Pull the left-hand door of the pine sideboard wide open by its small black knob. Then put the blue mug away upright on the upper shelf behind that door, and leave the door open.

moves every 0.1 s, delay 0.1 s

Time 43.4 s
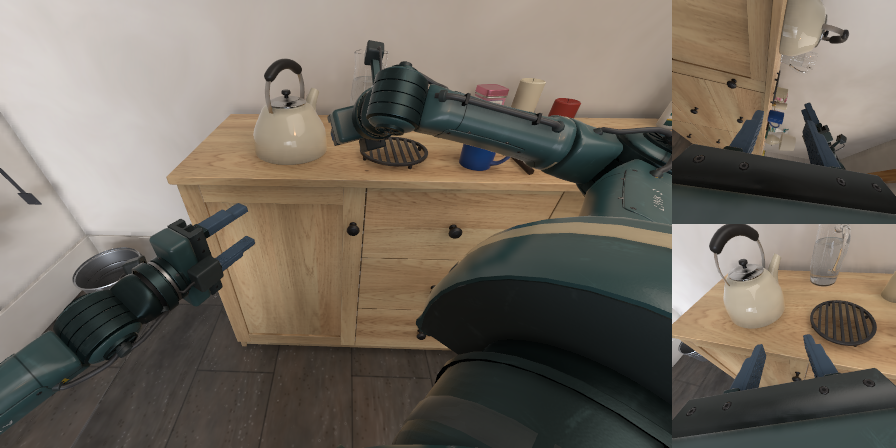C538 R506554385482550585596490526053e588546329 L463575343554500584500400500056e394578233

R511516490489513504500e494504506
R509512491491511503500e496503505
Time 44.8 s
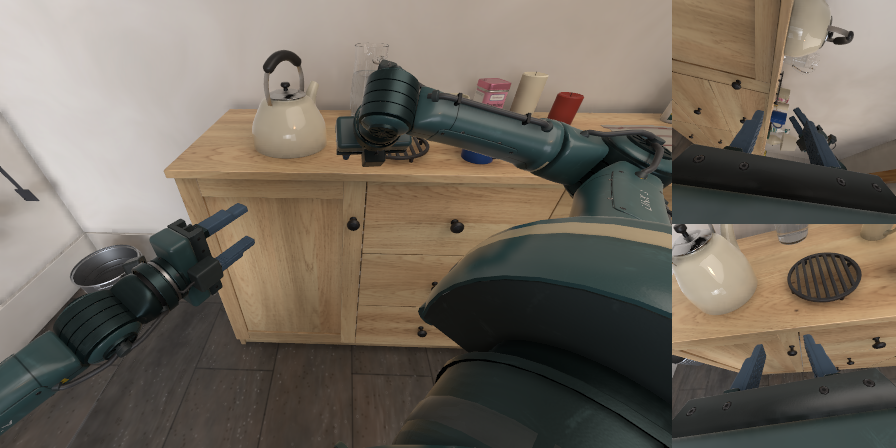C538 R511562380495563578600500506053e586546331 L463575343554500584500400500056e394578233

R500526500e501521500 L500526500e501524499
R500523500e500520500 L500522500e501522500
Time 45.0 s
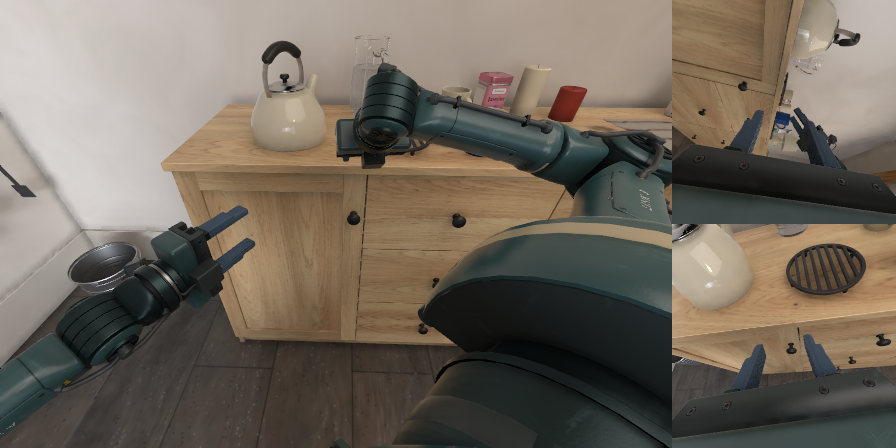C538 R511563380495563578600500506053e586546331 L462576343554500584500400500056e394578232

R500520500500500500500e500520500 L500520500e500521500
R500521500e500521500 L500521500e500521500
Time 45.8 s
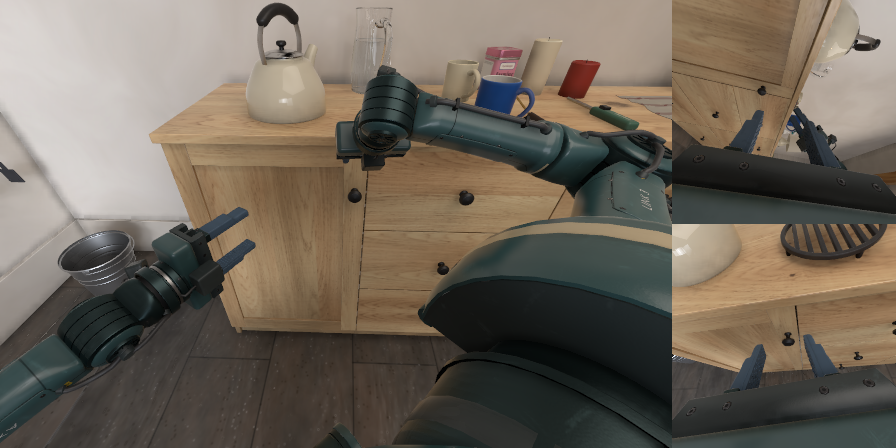C538 R511563380495563578600500506053e586546330 L462576343554500584500400500056e394579232

R500520500e500519500 L500519500e500519500
R500520500e500519500 L500520500e500520500
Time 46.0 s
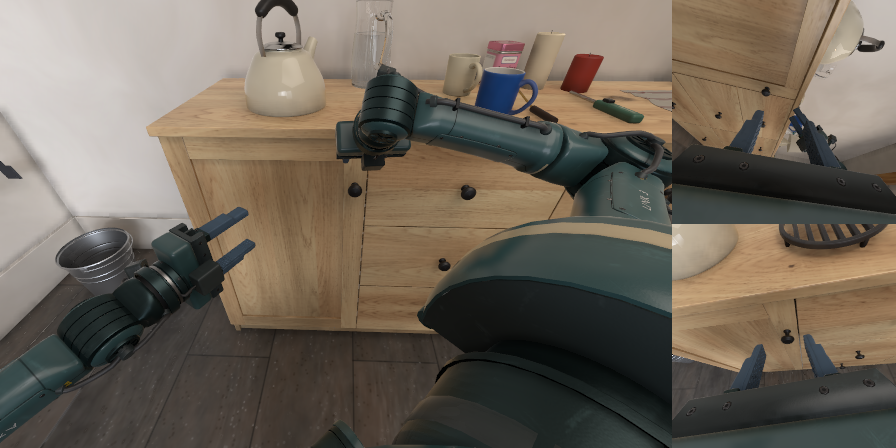C538 R511563380495563578600500506053e586546331 L462576343554500584500400500056e394579232

R500519500e500520500 L500520500e500520500
R500519500e500520500 L500519500e500519500
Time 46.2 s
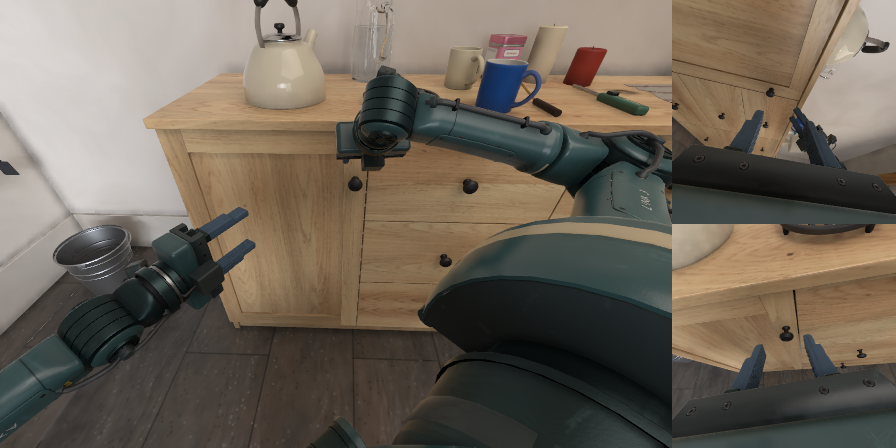C538 R511563380495563578600500506053e586546330 L462576343554500584500400500056e394579232

R500519500e500519500 L500518500e500518500
R500518500e500518500 L500518500e499518500
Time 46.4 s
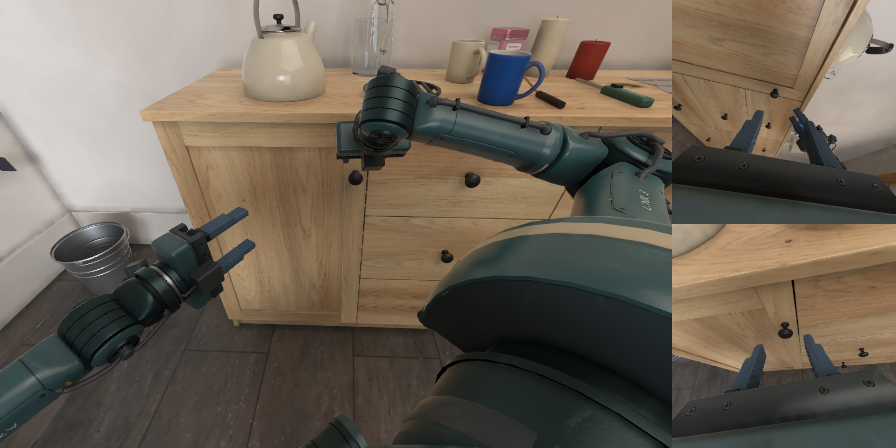C538 R511563380495563578600500506053e586546331 L462576343554500584500400500056e394579232

R500516500e499520501 L500517500e499519501
R500514500e498521502 L500514500e498517501
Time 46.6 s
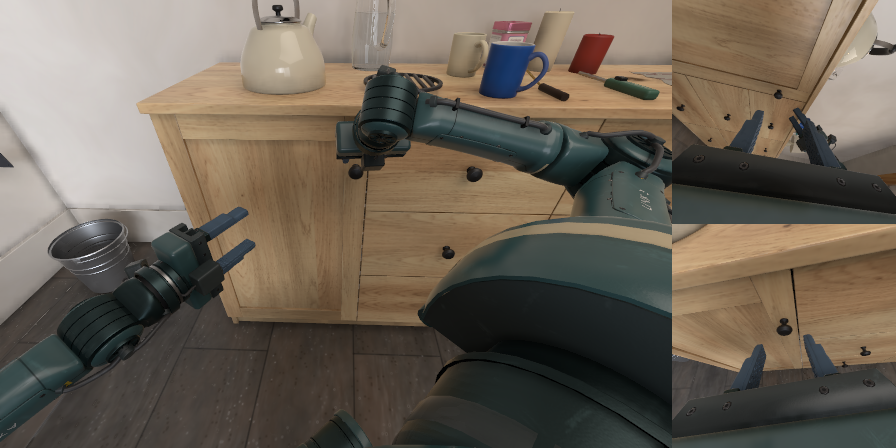C538 R511563380495563578600500506053e586546331 L462576343554500584500400500056e394578232

R500509500e498514501 L500508500
hold
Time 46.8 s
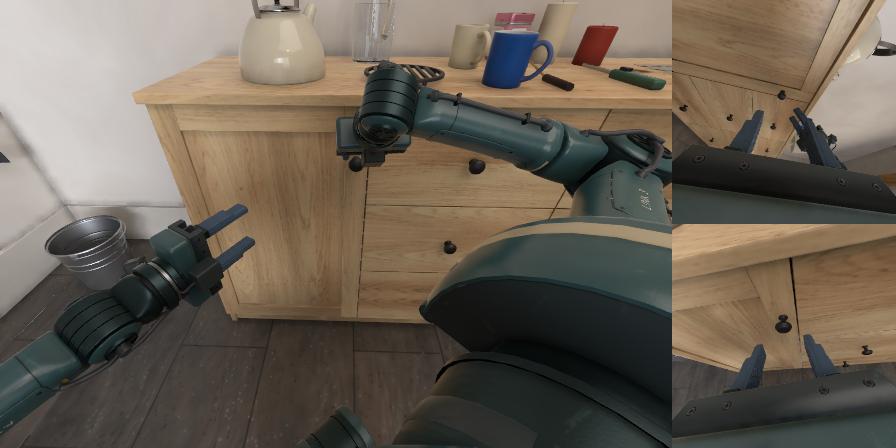C538 R511561380495563578600500506053e586546331 L462574343554500584500400500056e394578232

hold
hold
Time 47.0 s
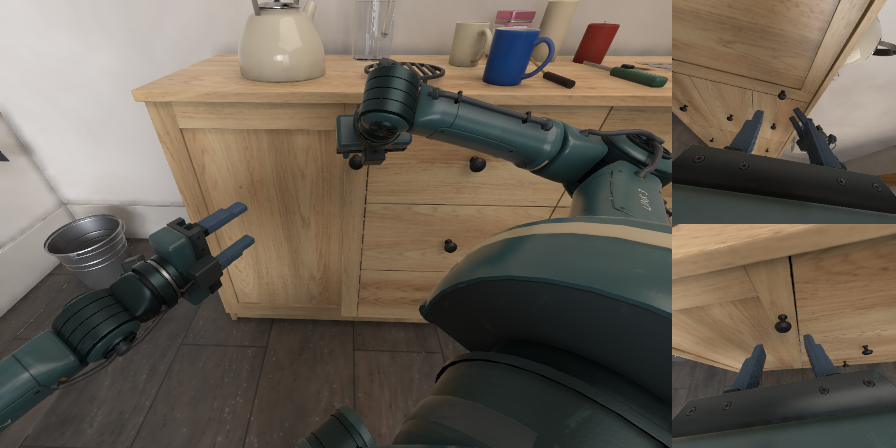C538 R511561380495563578600500506053e586547331 L462574343554500584500400500056e393578233

hold
hold
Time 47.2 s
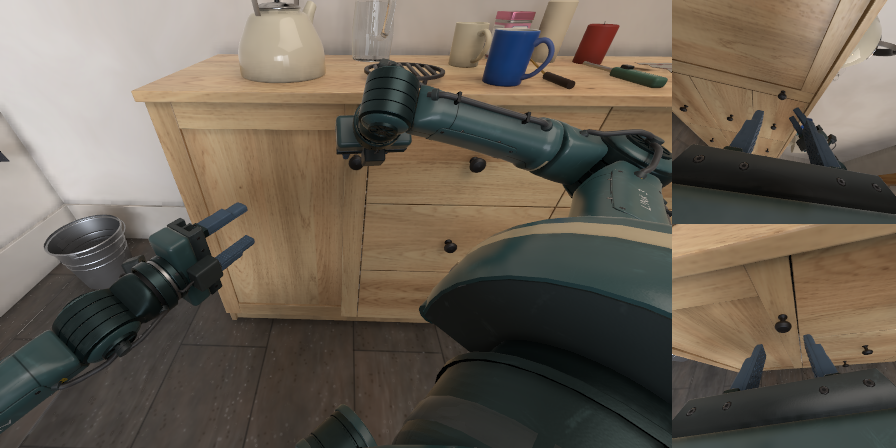C538 R511561380495563578600500506053e586547331 L462574343554500584500400500056e394578233

R499507507
R498513515
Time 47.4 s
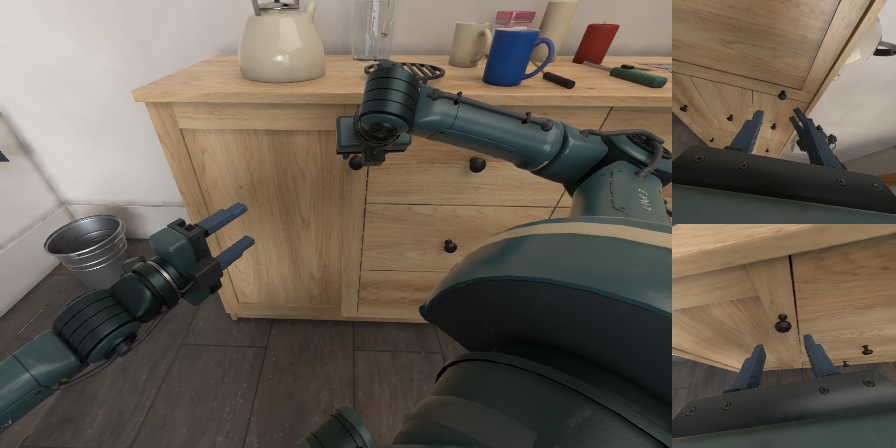C538 R511561381495563578600500506053e586547331 L462574343554500584500400500056e394578233

R498520524
R498524528
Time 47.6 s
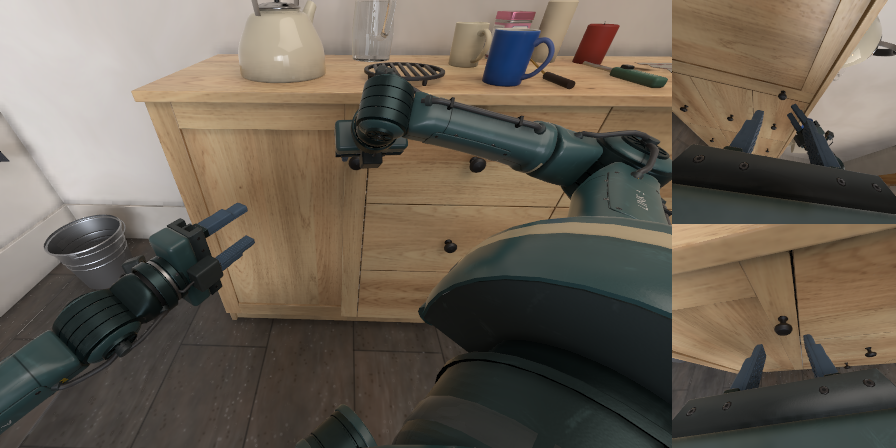C538 R511564385495563578600500506053e586547331 L462574343554500584500400500056e394578233

R498524527
R498520522500500500495
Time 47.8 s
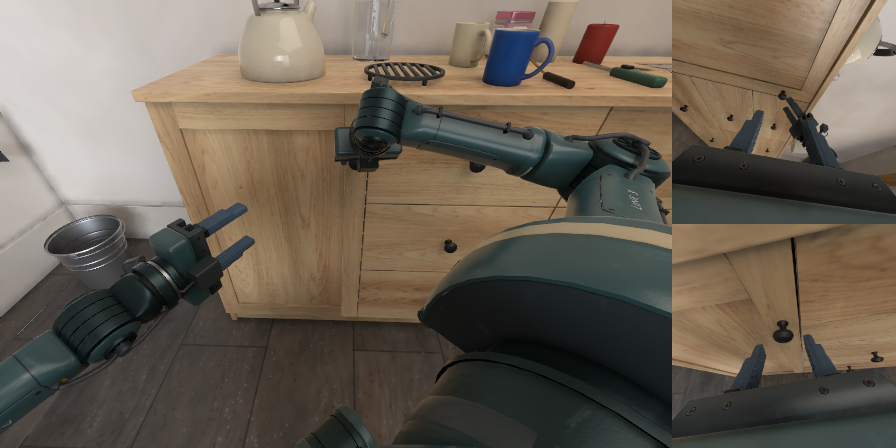C538 R511570391495563577600500506053e585549331 L462574343554500584500400500056e394578233

R498514517
R499511513
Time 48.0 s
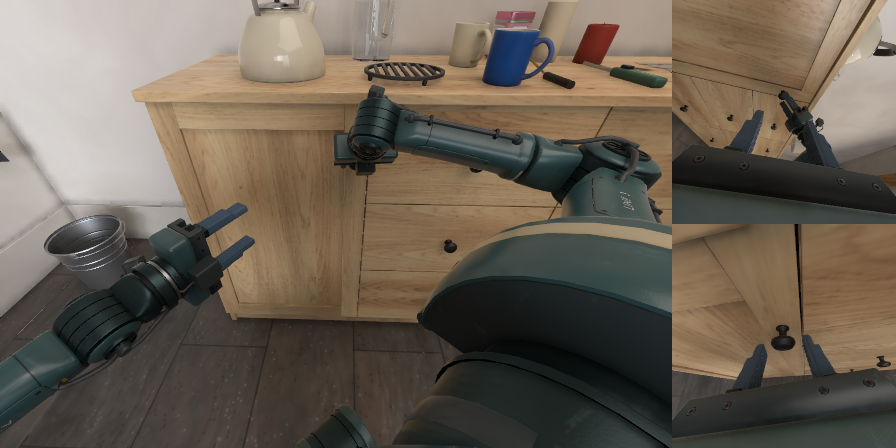C538 R510573395495563577600500506048e584550332 L462574343554500584500400500056e394578233

R499506508
hold
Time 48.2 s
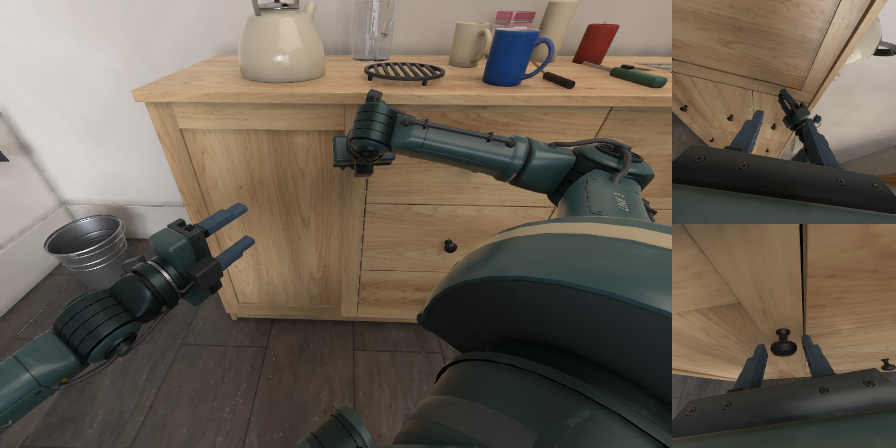C538 R510575398495563577600500506048e583551333 L462574343554500584500400500056e394578233

hold
R500500499500500500460
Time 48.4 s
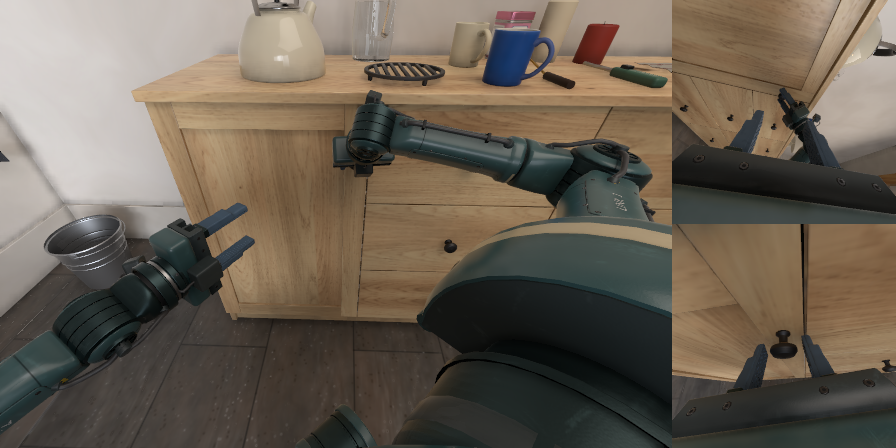C538 R510576398495563577600500506048e583551333 L462574343554500584500400500056e394578233

R500500500500500500460
R500500500500500500460
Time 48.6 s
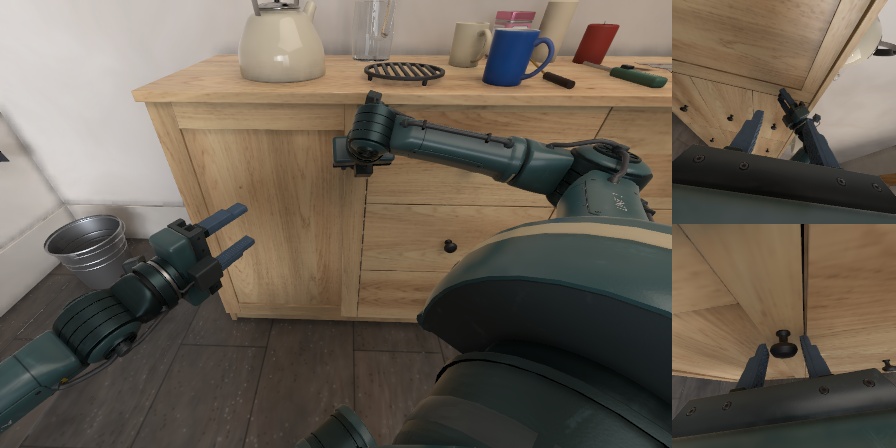C538 R510576398495563577600500506039e583551333 L462574343554500584500400500056e394578233

R500500500500500500465
hold
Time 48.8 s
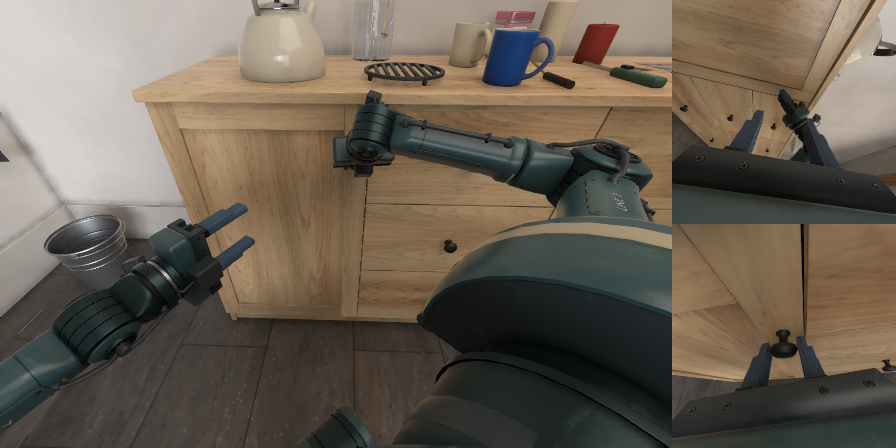C538 R510576398495563577600500506035e583551333 L462574343554500584500400500056e394578233

hold
hold
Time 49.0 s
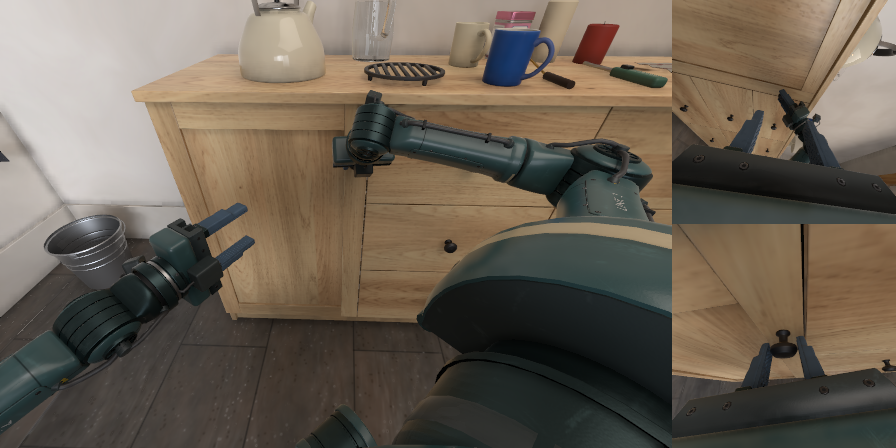C538 R510576398495563577600500506035e583551333 L462574343554500584500400500056e394578233

hold
hold
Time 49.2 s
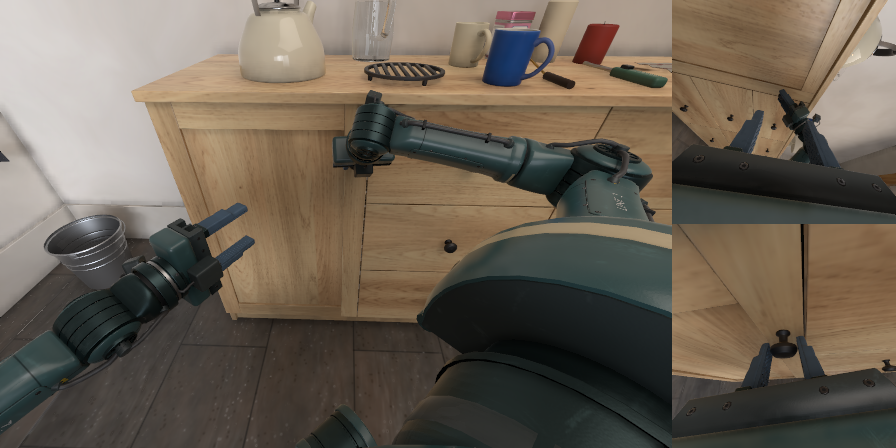C538 R510576398495563577600500506035e583551333 L462574343554500584500400500056e394578233

hold
R500500497
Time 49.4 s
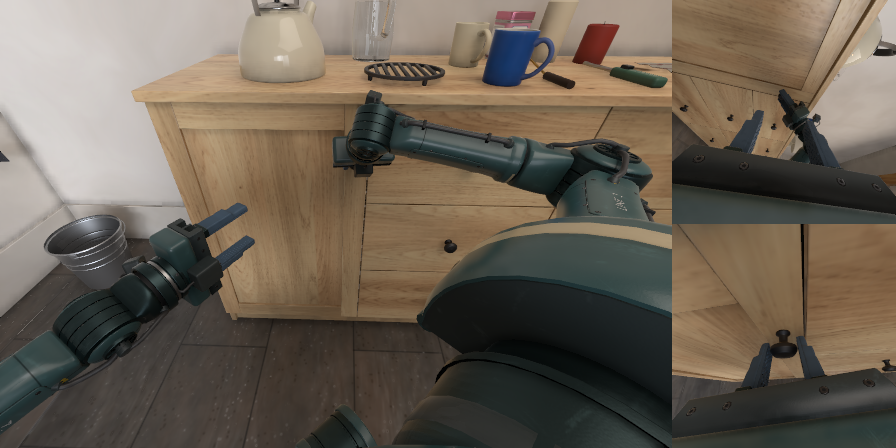C538 R510576398495563577600500506035e583551333 L462574343554500584500400500056e394578233

R499500492500501499500
R499500485500503499500
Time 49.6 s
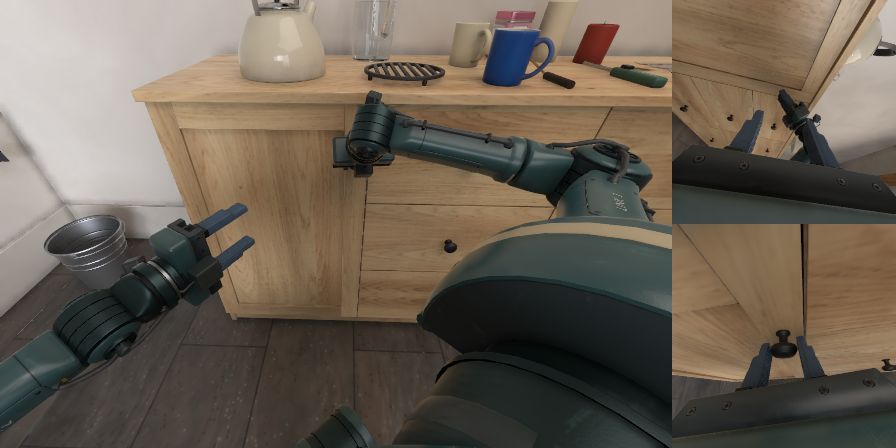C538 R510576397496563578600500505035e583551333 L462574343554500584500400500056e394578233

R498500479500505499500
R496500471500507499500
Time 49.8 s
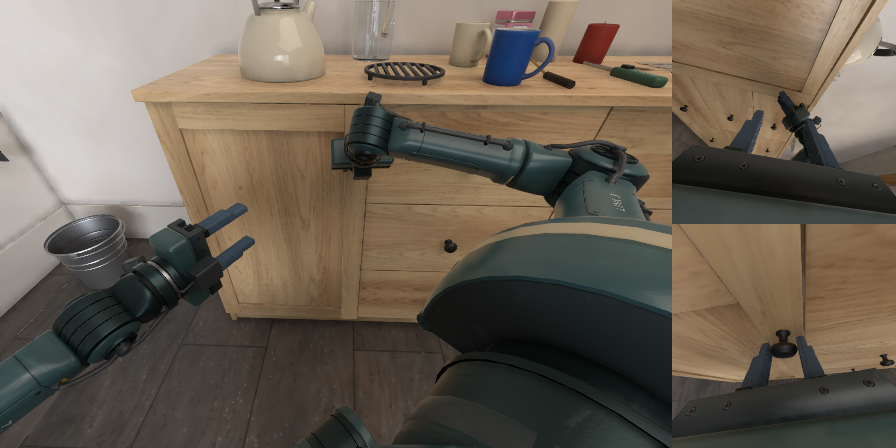C538 R510576394498563578600500502035e583552333 L462574343554500584500400500056e394578232

R493500462500508499500
R490500455500510499500
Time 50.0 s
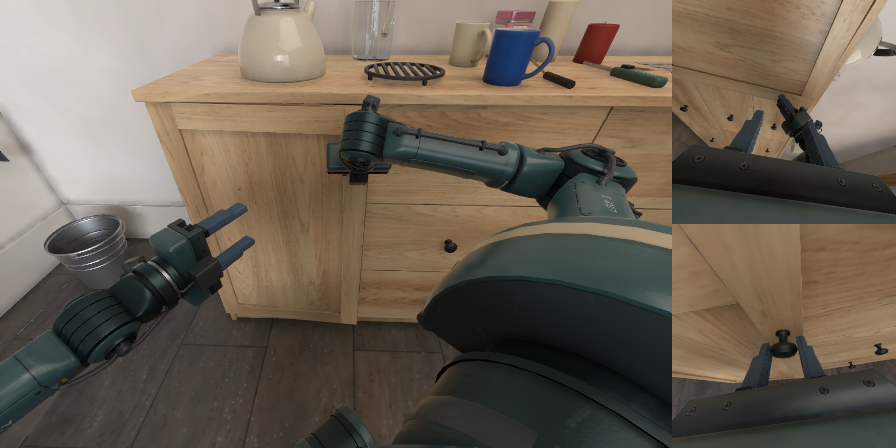C538 R509576388503563578600500496035e581553334 L462574343554500584500400500056e394578232

R487500452500510500500
R486506452497510503500
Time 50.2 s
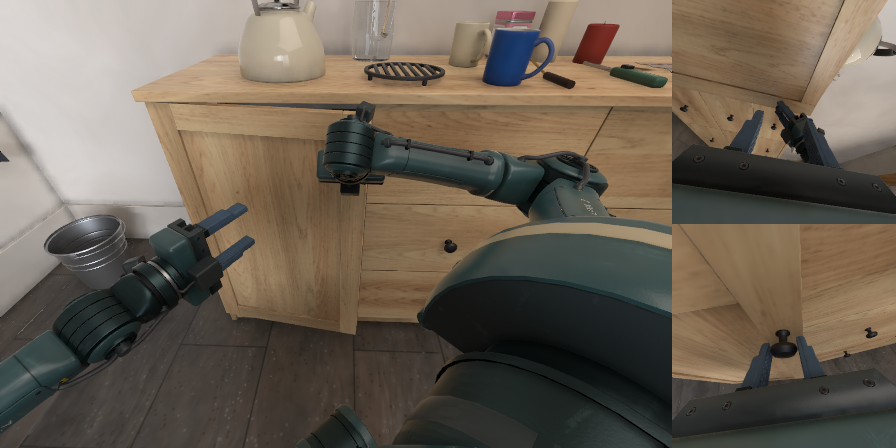C538 R507576379511563577599500486035e576557337 L462574343554500584500400500056e394578233

R480516452492508506500
R479519458492505503500
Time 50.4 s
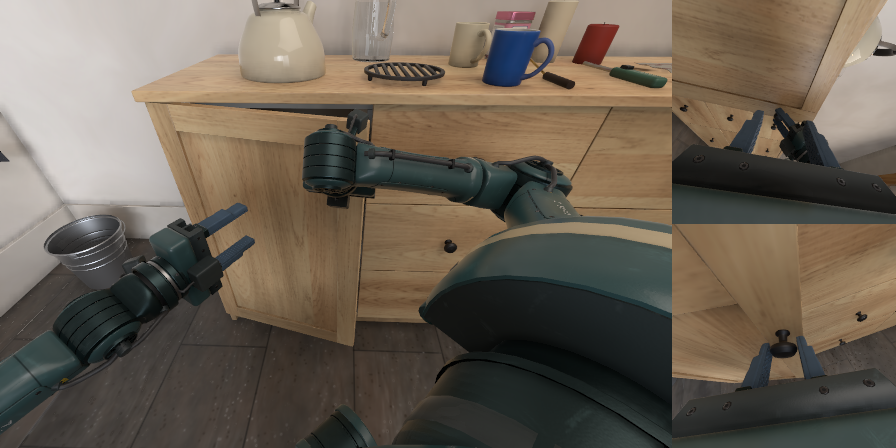C538 R504576370515564576598503478035e568560341 L462574343554500584500400500056e394579233

R492516471496503493500
R500502503500500500510
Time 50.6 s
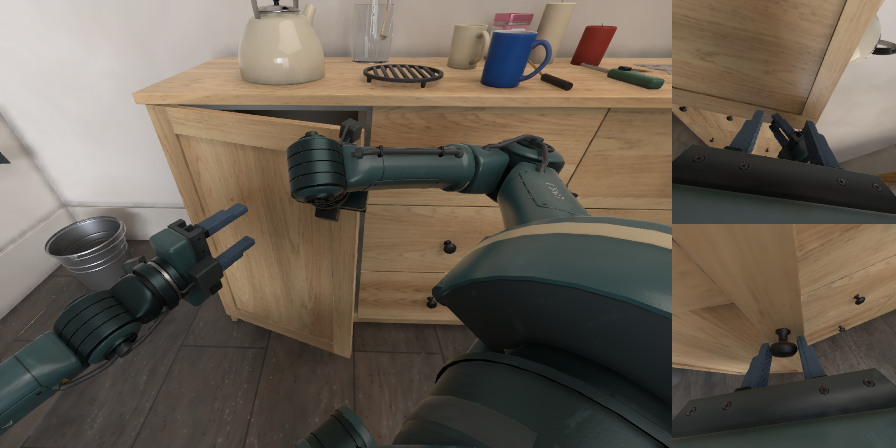C538 R501577364515567573597505476035e564553344 L462574343554500584500400499056e393579233

hold
L500499500
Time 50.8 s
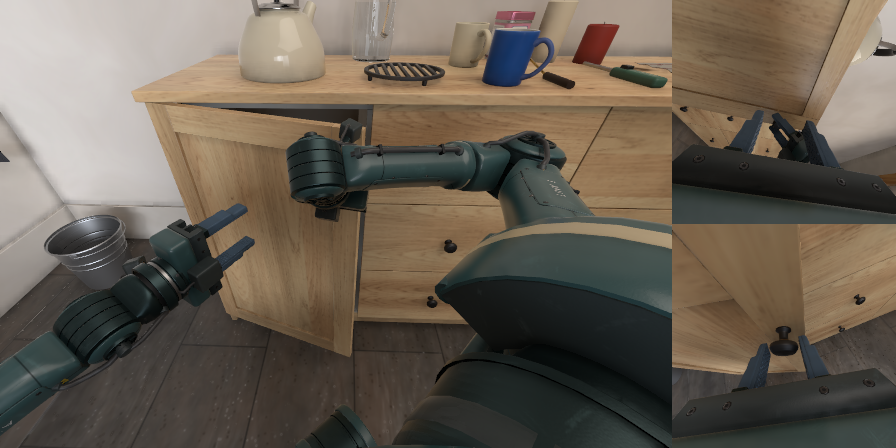C538 R501577364516567573597504475045e565552343 L462575343554500584500400500056e394578232

R500501500
hold
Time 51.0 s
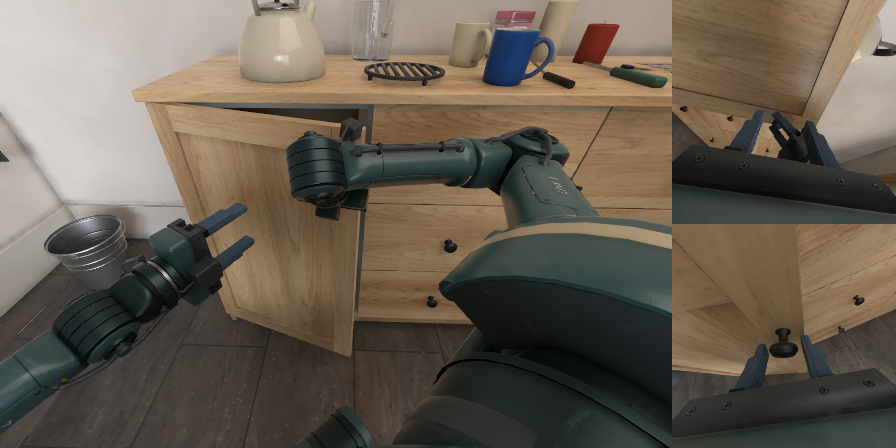C538 R502578364516567573597504475046e565550343 L462574343554500584500400500056e394578233

R499500500500500500490e499510499
Re498510500
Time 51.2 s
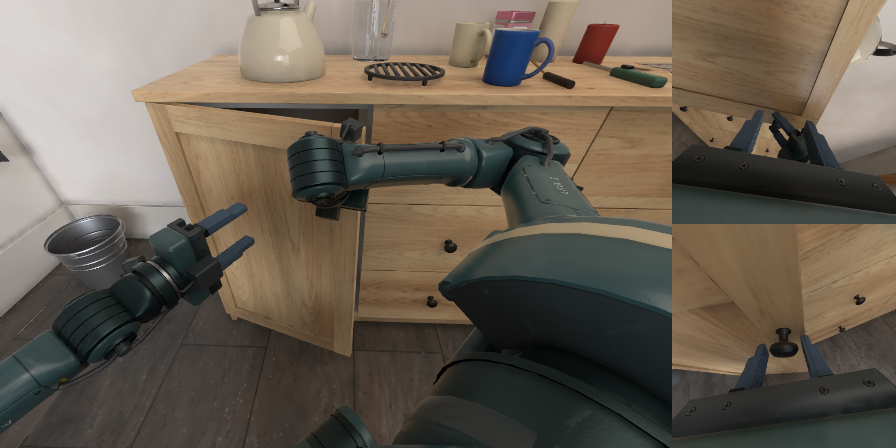C538 R501578364515567573597504476046e565550343 L462574343554500584500400500056e394578233

R500500500500500500500e498510500
Re498510500
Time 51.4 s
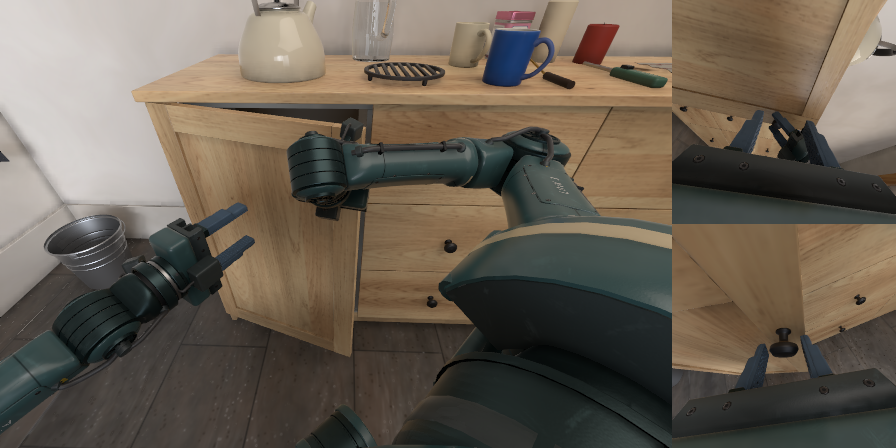C538 R501578364515567573597505476046e565550343 L462574343554500584500400500056e394578233

Re498511500
Re498511500
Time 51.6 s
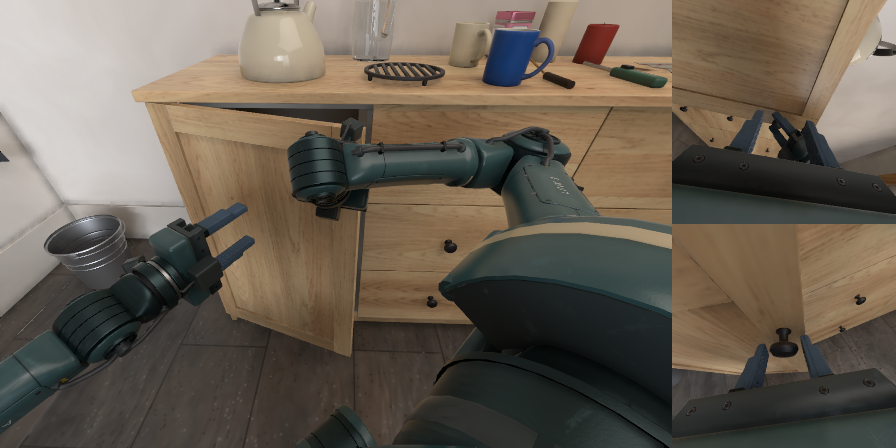C538 R501578364515567573597505476043e565550343 L463574343554500584500400500056e394578233

Re498511500
R498497499500499500540e498504500 Le500499500
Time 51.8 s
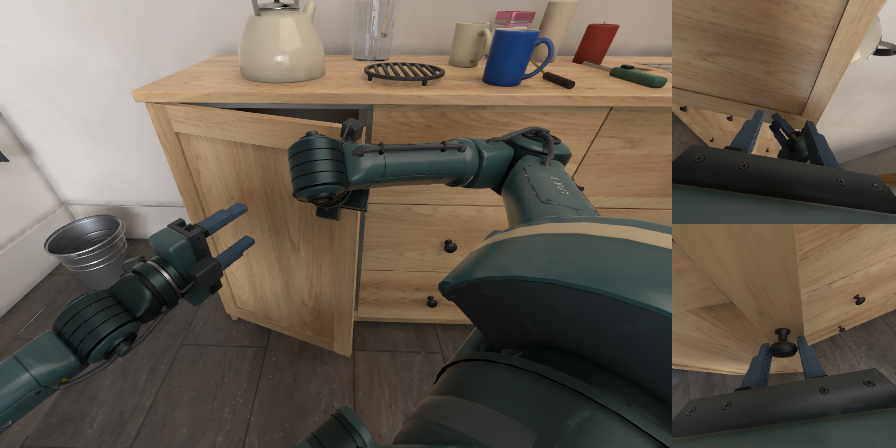C538 R502578364515567573597504476036e565550343 L462574343554500584500400500056e394578233

R497493496499497499540e499490501
R497486492497494499539e502482500
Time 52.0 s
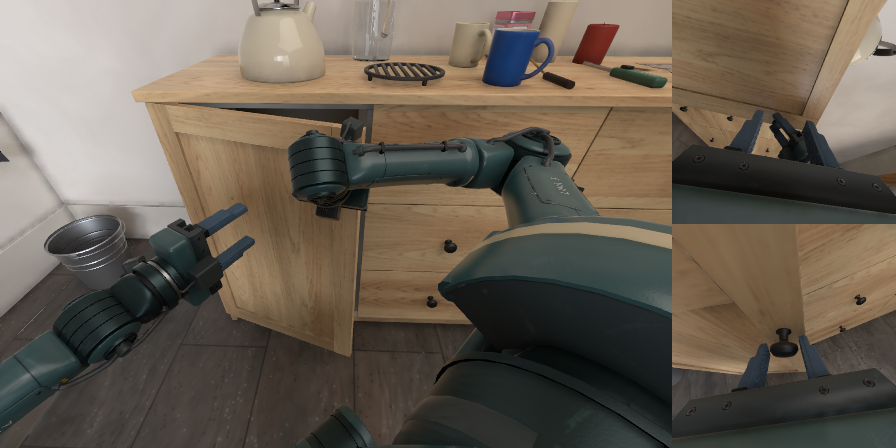C538 R501577364514567573597505477046e565551343 L463574343554500584500400500056e394579233

R497478489496491498500e505481498 Le500501500
R501471489496488498500e510484495
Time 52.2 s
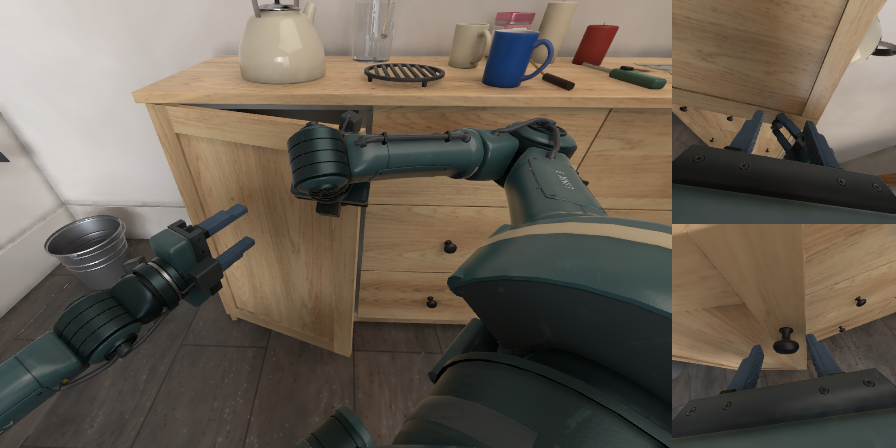C538 R501574362511569572598503482064e565547343 L462575343554500584500400500056e394578233

R508461493497487498500
R517455499499487499500 L505499501
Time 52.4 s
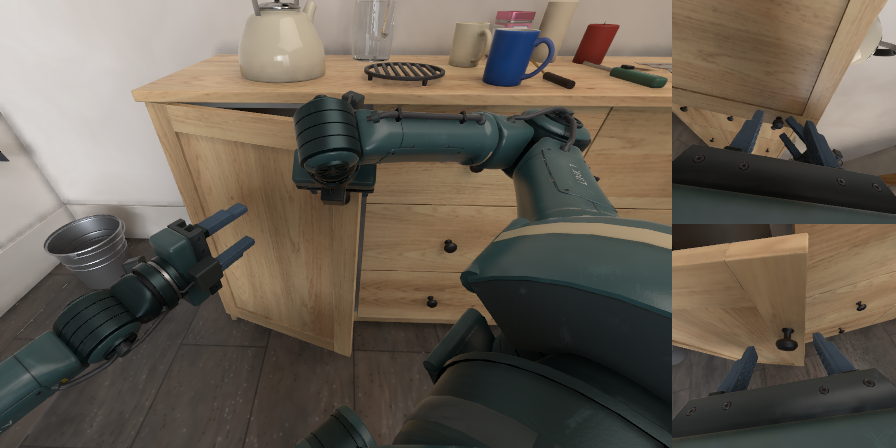C538 R501567359506571571600501491080e567543343 L463574343554500584500400500056e394578233

R522455505501488500500 L514499502
R525456508502490501500 L526500503
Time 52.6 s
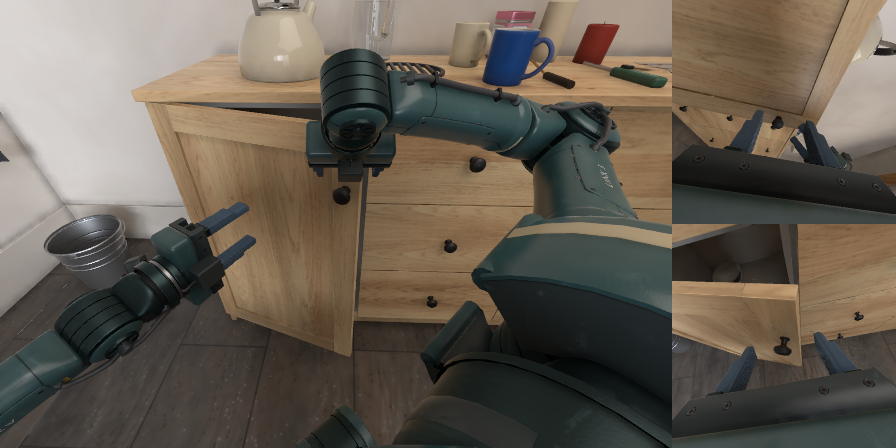C538 R505557359500571571600500500080e573541340 L464574343554500584500400500056e394579233

R527456510502491500500 L536499504e531529511
R526458510502491500500 L541499504e538532513
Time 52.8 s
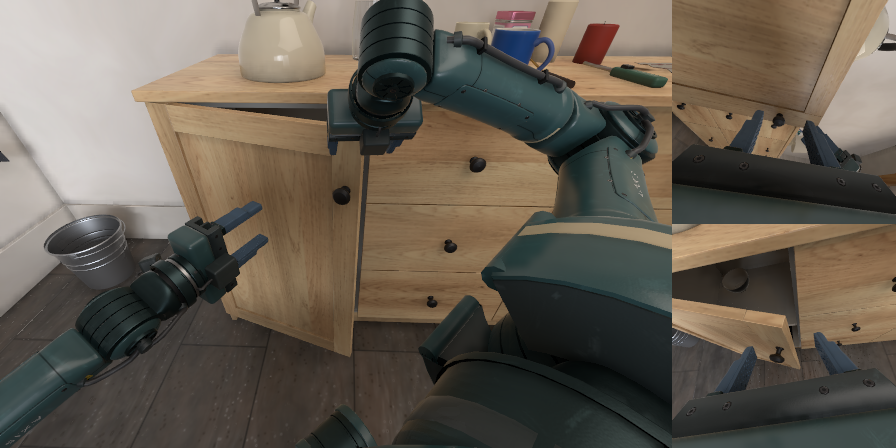C538 R510548361494570572600501507080e580540335 L470574344554500584500400500056e397582235

R524460509502491500500 L543499504e542531512
R521465508502492500500 L539499505e540525512
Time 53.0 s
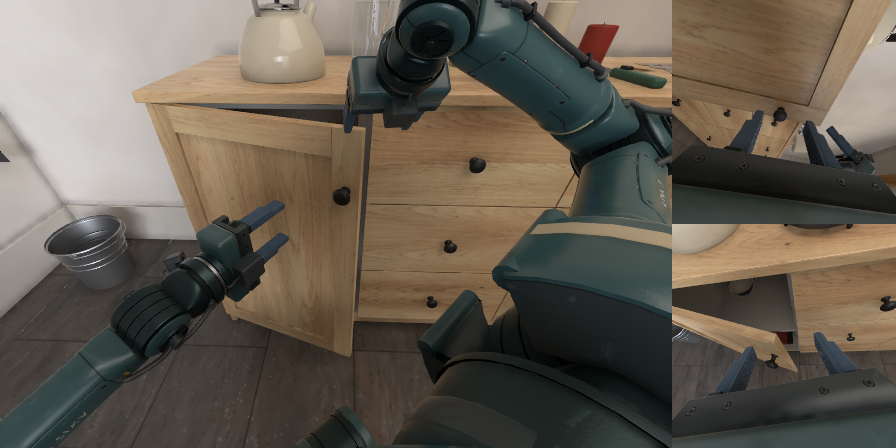C538 R516540363489569572599501514080e585540332 L479574345554500584500400500056e405589237

R517472506502494500500 L533498504e535518509
R511482504501496500500 L523499502e525513505
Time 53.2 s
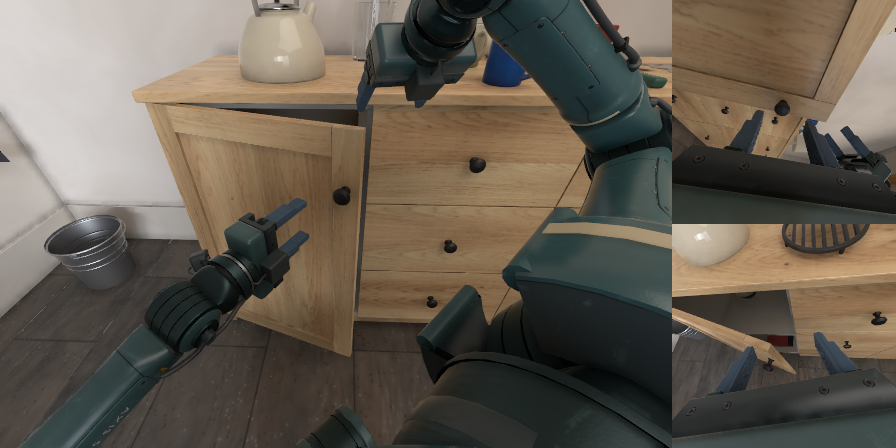C538 R520533364485568572598500520080e588540329 L486574346554500584500400500056e414594240

R505491502501498500500 L511500501
hold
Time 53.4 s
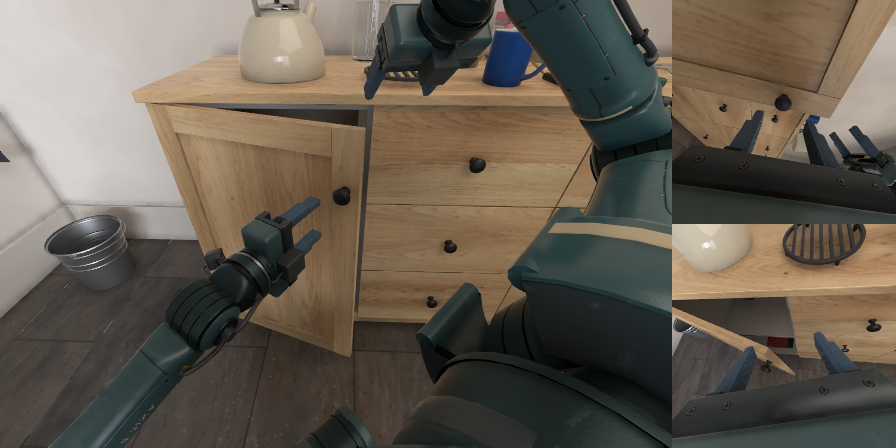C538 R522530365483567572597501522080e589540328 L491573346554500584500400500056e419597241

L500500500
hold
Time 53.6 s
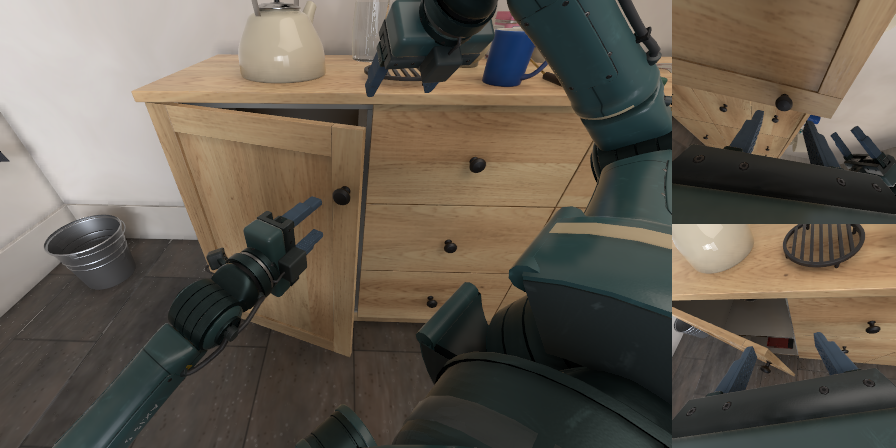C538 R522529365483567572597500522080e589540328 L491574346554500584500400500056e420598241

L502500503
L507500511
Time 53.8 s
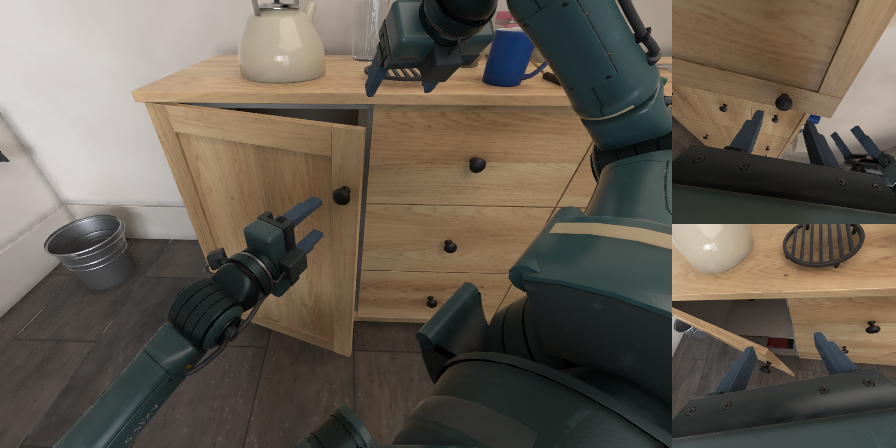C538 R522529365483567572597500522080e589540328 L491574346554500584500400500056e420598241

L513500520
L517500529
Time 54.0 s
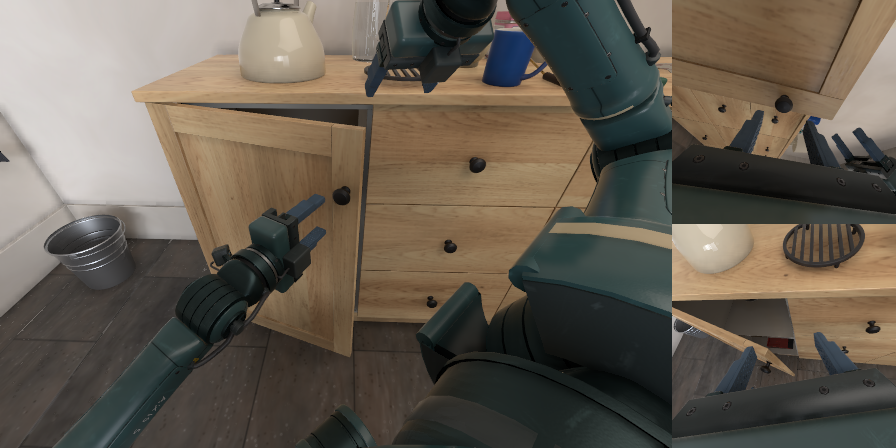C538 R522529365483567572597500522080e589540328 L493574349554500584500400500056e422597243

L518500531
L517500528
